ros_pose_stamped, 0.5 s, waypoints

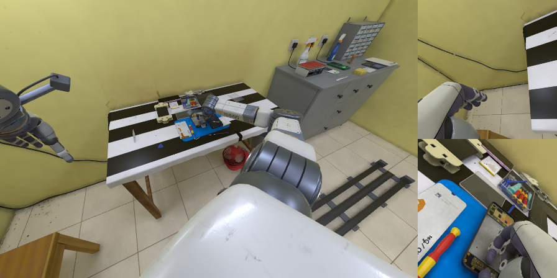R 510 -580 12, -1 1 -100, 87 -50 -1, 4, tips 18 32 107, 19 58 107, 7 45 62, -10 42 56, -22 42 51. L 562 -35 285, 0 0 -100, -100 0 0, 96, tips 15 12 123, 21 -106 124, 4 -106 125, -13 -107 122, -28 -104 102. Base. Camera 96 -66 569, 40 -57 -72, -82 -57 0
right_pose: {position: {x: 0.5099, y: -0.5803, z: 0.0116}, orientation: {x: -0.866, y: -0.499, z: 0.002, w: 0.006}}
right_gripper: {position: 0.0041}
right_thumb: {thumb_x: 0.0183, thumb_y: 0.0325, thumb_z: 0.1068}
right_index: {index_x: 0.0194, index_y: 0.0581, index_z: 0.1071}
right_middle: {middle_x: 0.0067, middle_y: 0.0451, middle_z: 0.0623}
right_ring: {ring_x: -0.0098, ring_y: 0.0425, ring_z: 0.0559}
right_little: {little_x: -0.0221, little_y: 0.0418, little_z: 0.0512}
left_pose: {position: {x: 0.5624, y: -0.0348, z: 0.2848}, orientation: {x: 0.707, y: -0.707, z: 0.000, w: 0.000}}
left_gripper: {position: 0.0960}
left_thumb: {thumb_x: 0.0151, thumb_y: 0.0120, thumb_z: 0.1231}
left_index: {index_x: 0.0211, index_y: -0.1057, index_z: 0.1242}
left_middle: {middle_x: 0.0040, middle_y: -0.1063, middle_z: 0.1253}
left_ring: {ring_x: -0.0125, ring_y: -0.1069, ring_z: 0.1216}
left_little: {little_x: -0.0281, little_y: -0.1044, little_z: 0.1022}
base: {forward: 0.0000, left: 0.0000, turn_left: 0.000}

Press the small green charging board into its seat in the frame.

right_pose: {position: {x: 0.5054, y: -0.5826, z: 0.0161}, orientation: {x: -0.868, y: -0.496, z: 0.003, w: 0.010}}
right_gripper: {position: 0.0049}
right_thumb: {thumb_x: 0.0183, thumb_y: 0.0318, thumb_z: 0.1068}
right_index: {index_x: 0.0188, index_y: 0.0604, index_z: 0.1076}
right_middle: {middle_x: 0.0067, middle_y: 0.0435, middle_z: 0.0692}
right_ring: {ring_x: -0.0098, ring_y: 0.0408, ring_z: 0.0605}
right_little: {little_x: -0.0211, little_y: 0.0397, little_z: 0.0558}
base: {forward: 0.0001, left: 0.0001, turn_left: 0.000}
